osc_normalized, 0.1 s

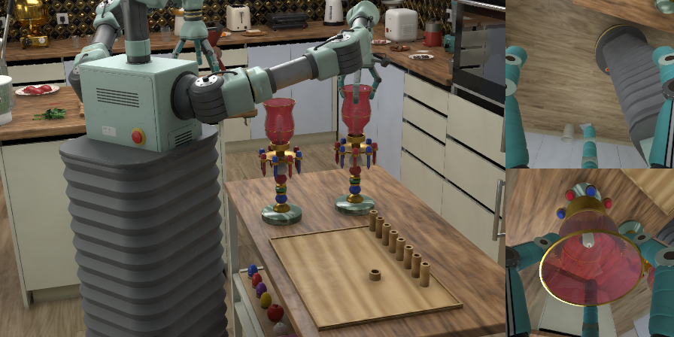R 569 -375 372, -5 3 -100, -77 63 6, 74, tips 0 -44 146, 38 23 147, -39 25 147. L 432 136 449, 0 0 -100, 0 -100 0, 142, tips 0 82 147, 71 -41 147, -71 -41 147. Base. Camera -1266 -1237 883, 77 53 -34, 55 -83 -4

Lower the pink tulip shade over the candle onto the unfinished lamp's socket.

[0.005, -0.004, -0.013, 0.004, 0.007, 0.000, 0.17, 0.000, 0.000, 0.000, 0.000, 0.000, 0.000, 0.000, 0.000, 0.000, 0.000, 0.000, 0.000, 0.000, 0.000, 0.000, -1.00, 0.000, 0.000, 0.000, 0.000, 0.000, 0.000, 0.000, 0.000, 0.000, 0.000, 0.000, 0.000]
